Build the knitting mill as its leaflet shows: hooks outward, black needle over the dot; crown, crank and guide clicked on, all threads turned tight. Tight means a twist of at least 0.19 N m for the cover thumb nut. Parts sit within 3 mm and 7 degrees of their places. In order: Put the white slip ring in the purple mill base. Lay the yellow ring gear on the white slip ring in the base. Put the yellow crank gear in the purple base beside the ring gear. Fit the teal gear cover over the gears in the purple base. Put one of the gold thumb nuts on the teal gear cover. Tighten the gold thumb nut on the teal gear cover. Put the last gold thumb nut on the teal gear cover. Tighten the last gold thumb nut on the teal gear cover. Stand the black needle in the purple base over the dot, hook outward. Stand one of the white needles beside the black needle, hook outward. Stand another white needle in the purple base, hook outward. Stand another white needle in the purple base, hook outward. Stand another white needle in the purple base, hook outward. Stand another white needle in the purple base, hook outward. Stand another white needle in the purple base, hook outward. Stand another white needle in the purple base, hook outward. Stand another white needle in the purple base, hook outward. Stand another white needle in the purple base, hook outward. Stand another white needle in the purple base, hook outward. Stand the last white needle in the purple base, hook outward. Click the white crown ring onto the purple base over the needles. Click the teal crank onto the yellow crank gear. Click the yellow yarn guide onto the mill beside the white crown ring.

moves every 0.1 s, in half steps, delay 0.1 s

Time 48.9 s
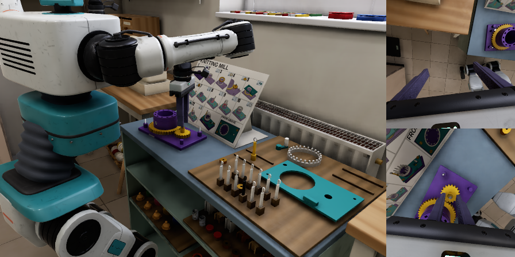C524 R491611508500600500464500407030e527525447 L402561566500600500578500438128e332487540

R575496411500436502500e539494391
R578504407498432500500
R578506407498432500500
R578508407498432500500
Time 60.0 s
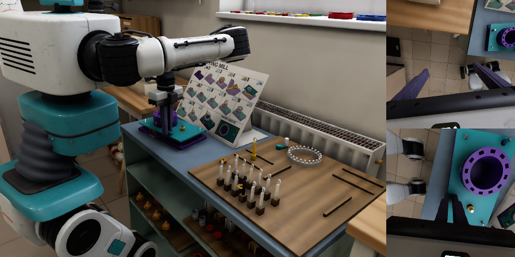C524 R475619502500600500570500572011e525528451 L402561566500600500578500438128e332487540

hold
hold
hold
hold
R500476500
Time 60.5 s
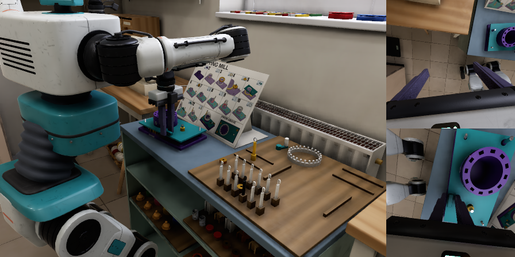C524 R475619502500600500570500572026e525528451 L402561566500600500578500438128e332487540

R507456493500500500505
R539470467500490500500
R574498440500478500511
R590510427500474500500e541496398
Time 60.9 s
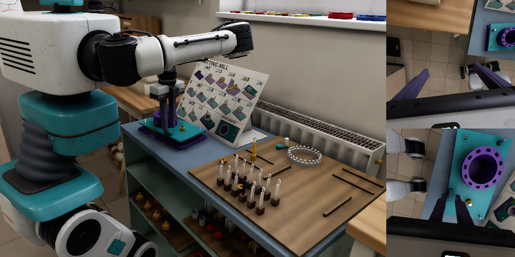C524 R479613499500600500567500574026e528525445 L402561566500600500578500438128e332487540

R591510423498472500510
R589510425498472500500
R589512425498474498500
R589512425498474498500
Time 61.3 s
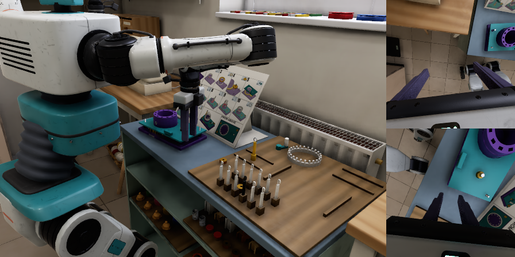C524 R498615482499600501550500586042e535525420 L402561566500600500578500438128e332487540

R590514427500472500500
R590516427500472500500
R584514430498474498500
R552508455498484498500
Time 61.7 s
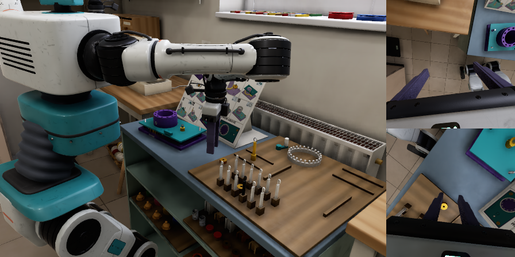C524 R518618466499600501532499595042e535528395 L402561566500600500578500438128e332487540

hold
hold
hold
hold
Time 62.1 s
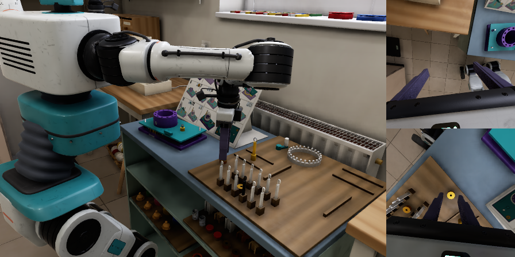C524 R525620460500600500525500597042e533529389 L402561566500600500578500438128e332487540

hold
R500524500e502498512
R498544502
R498534502
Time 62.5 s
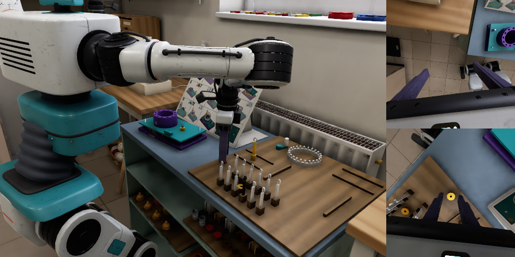C524 R525623460500600500525500597042e534529390 L402561566500600500578500438128e332487540

R500516500
hold
hold
R500500500500500500467
hold
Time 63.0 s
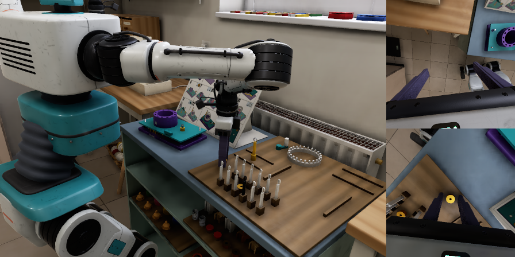C524 R525626460500600500525500597042e534530392 L402561566500600500578500438128e332487540

hold
hold
hold
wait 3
R500480500
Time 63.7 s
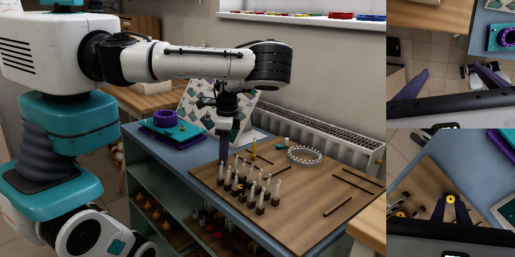C524 R525627460500600500525500597024e534530392 L402561566500600500578500438128e332487540

R497462505500496500500
R486460537500474500500
R475468571500450500500
R470474590500436500500
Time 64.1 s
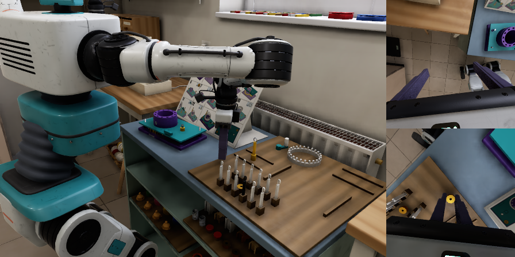C524 R523620464500600500516500599024e535528393 L402560566500600500578500438128e332487540

R466476594500432500500e505480598
R464478595500430500500e498482602
R465478597502430500500e490488601
R465484597502430500500e483492598
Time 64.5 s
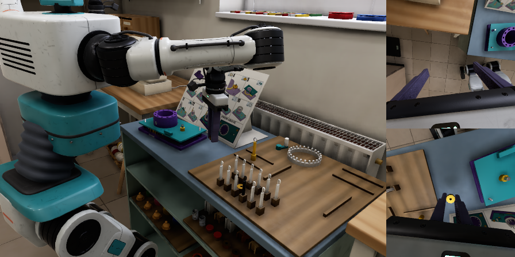C524 R516615484500600499466501594024e536525416 L402561566500600500578500438128e332487540

R464492595502432500500
R469502586502438500500
R474510569502448500500
R486508539502470500500
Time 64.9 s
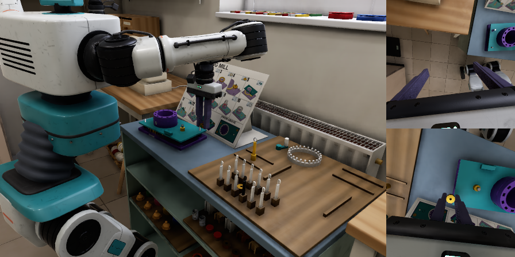C524 R509613505500600499424501565024e531524437 L402561566500600500578500438128e332487540

R496504513
hold
hold
hold
